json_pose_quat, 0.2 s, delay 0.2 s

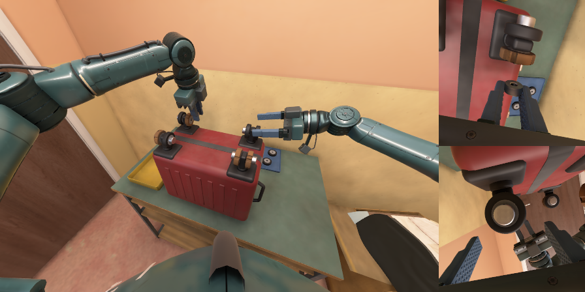R 518 -111 340, 31 92 -25, -95 31 -2, 88. L 577 94 339, 27 -9 -96, 91 -30 29, 21. Base. Head 2 41. Camera 114 2 591, 76 3 -65, 3 -100 0
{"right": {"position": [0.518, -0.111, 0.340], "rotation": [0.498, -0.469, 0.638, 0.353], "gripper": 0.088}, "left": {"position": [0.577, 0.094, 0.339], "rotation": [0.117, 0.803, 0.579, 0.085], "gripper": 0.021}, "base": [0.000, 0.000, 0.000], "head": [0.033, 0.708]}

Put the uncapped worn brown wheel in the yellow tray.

{"right": {"position": [0.540, -0.031, 0.390], "rotation": [0.431, -0.508, 0.688, 0.288]}, "left": {"position": [0.588, 0.126, 0.374], "rotation": [0.117, 0.802, 0.579, 0.085], "gripper": 0.000}}
